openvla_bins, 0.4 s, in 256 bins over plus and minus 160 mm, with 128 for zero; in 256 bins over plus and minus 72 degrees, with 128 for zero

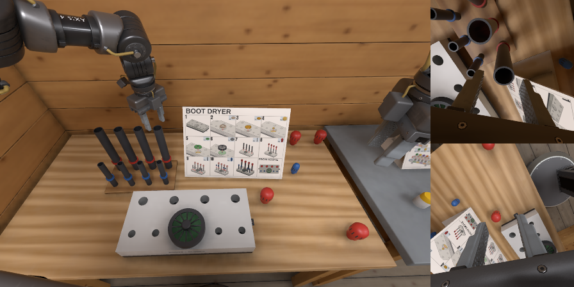R 317 14 360, 0 68 73, -28 70 -66, 40. L -211 -74 653, 0 69 72, 60 -58 55, 50. Base. Camera 696, 0 -69 -73

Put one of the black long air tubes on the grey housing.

128 128 128 128 128 128 94 128 131 133 128 128 128 117 128 128 128
